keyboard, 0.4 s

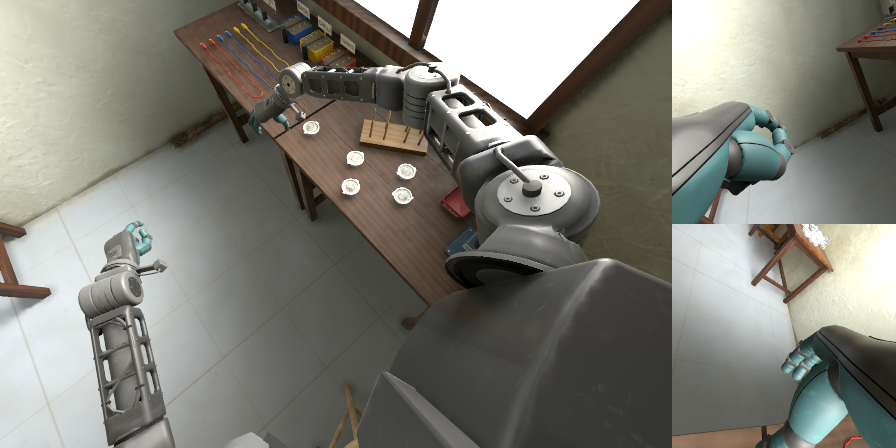R -214 660 601, -5 98 21, -99 -2 -14, 78, tips 15 0 124, 21 93 125, 4 94 125, -12 94 122. L -503 641 188, -12 95 30, 62 31 -73, 0, tips 33 -78 95, 29 -110 122, 6 -40 64, -10 -38 59. Base. Camera 767, 0 93 36, 100 0 0

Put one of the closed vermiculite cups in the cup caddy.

R> d70 f23 w50 k8 e27 j2 x1
